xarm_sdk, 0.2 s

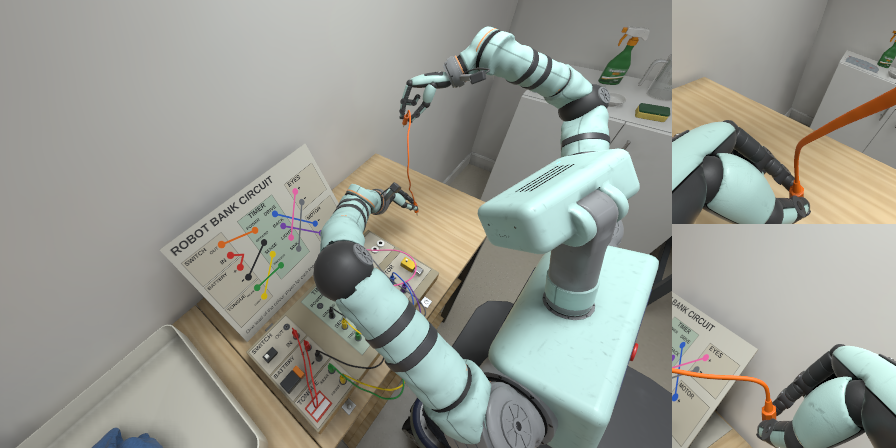R 559 -181 1170, 11 50 -86, 92 27 28, 2, tips 13 28 104, 14 49 106, 5 37 55. L 487 -141 944, -69 -48 -55, -66 72 20, 2, tips 13 -28 104, 14 -48 105, 5 -38 53. Base. Camera 221 390 1568, 48 -43 -77, -74 -67 -9
right.set_servo_cartesian([559.1, -180.7, 1170.0, 161.9, -25.2, 114.4])
right.set_gripper_position(18)
right.move_thumb(13.4, 28.4, 104.3)
right.move_index(13.5, 48.5, 106.1)
right.move_middle(5.4, 36.9, 54.7)
left.set_servo_cartesian([486.8, -141.2, 943.9, 159.9, -54.3, -120.9])
left.set_gripper_position(18)
left.move_thumb(12.6, -28.2, 104.1)
left.move_index(13.7, -47.5, 105.2)
left.move_middle(5.4, -37.5, 53.2)
base.move(0.0, 0.0, 0.0)

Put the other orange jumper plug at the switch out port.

right.set_servo_cartesian([559.1, -141.6, 1155.3, 164.0, -27.0, 115.5])
right.set_gripper_position(0)
right.move_thumb(15.4, 35.4, 102.3)
right.move_index(14.5, 41.5, 103.1)
right.move_middle(5.4, 36.9, 54.9)
left.set_servo_cartesian([505.6, -102.1, 966.9, 162.5, -53.0, -125.5])
left.set_gripper_position(6)
left.move_thumb(13.8, -39.8, 99.9)
left.move_index(15.2, -35.8, 100.4)
left.move_middle(5.4, -37.5, 53.0)
